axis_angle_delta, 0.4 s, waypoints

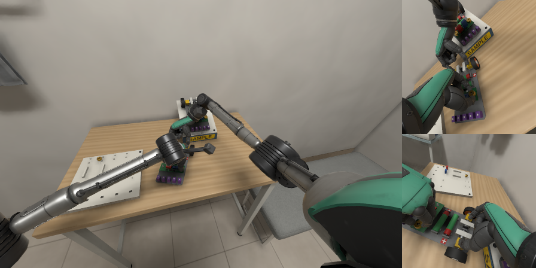R 582 -149 902, -29 17 -94, 51 86 0, 36, tips 16 11 125, 15 82 125, 6 43 75, -10 40 66, -21 39 59. L 462 -122 901, -1 -1 -100, -96 29 1, 4, tips 15 -34 124, 16 -63 125, 6 -43 73, -10 -40 64, -21 -39 58. Base. Head -24 34. Camera 117 -35 1346, 70 -34 -63, -41 -91 4

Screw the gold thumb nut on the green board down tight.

right position: -0.1 -0.1 -0.9; rotation: 0.99 -0.14 -0.04 0.6; gripper: 3.4; thumb: -0.4 0.2 -0.1; index: 0.0 0.0 0.0; middle: 0.0 0.0 0.0; ring: 0.0 0.1 0.0; little: 0.0 0.0 0.0
left position: 0.2 -0.1 0.0; rotation: 0.12 -0.12 0.99 3.5; gripper: 0.0; thumb: 0.1 -1.1 -0.3; index: 0.1 1.1 -0.3; middle: 0.0 0.0 -0.6; ring: 0.0 -0.1 -0.5; little: 0.1 -0.1 -0.3
base: 0.0 0.0 0.0
head: 0.1 0.0
